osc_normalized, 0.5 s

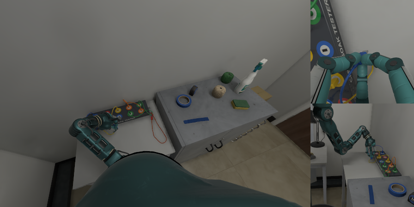R 468 162 90, 14 -22 -97, -75 61 -25, 3, tips 0 -11 152, 5 3 150, -11 6 152. Base. Camera 103 -17 740, 59 -14 -79, -23 -97 0

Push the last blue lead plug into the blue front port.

[0.285, -0.097, 0.017, 0.289, -0.443, -0.188, 0.99, -0.006, 0.000, 0.000, 0.001, 0.000, 0.006, 0.000, -0.007, -0.001, 0.000, 0.000, 0.000]
